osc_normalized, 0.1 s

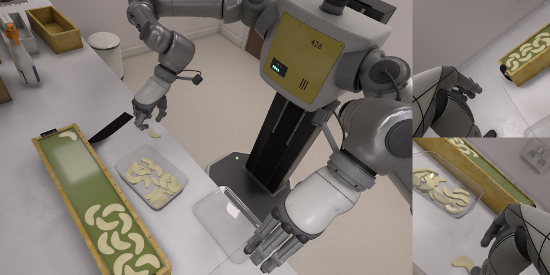R 560 -144 46, 0 0 -100, 99 14 0, 19, tips 15 24 125, 18 71 122, 7 47 79, -11 44 71. L 595 318 208, 0 0 -100, -100 0 0, 104, tips 9 10 133, 25 -112 135, 7 -113 135, -11 -113 131. Camera 856 344 632, -51 -45 -74, -76 63 14

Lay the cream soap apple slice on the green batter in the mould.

[0.002, -0.001, -0.052, 0.000, 0.000, 0.000, 0.53, 0.004, 0.011, 0.000, 0.000, 0.000, 0.000, 0.000, 0.000, 0.000, 0.000, 0.000, 0.000, 0.000, 0.000, 0.000, 0.000, 0.000, 0.000, -1.00, 0.000, 0.000, 0.000, 0.000, 0.000, 0.000, 0.000, 0.000, 0.000, 0.000, 0.000, 0.000]
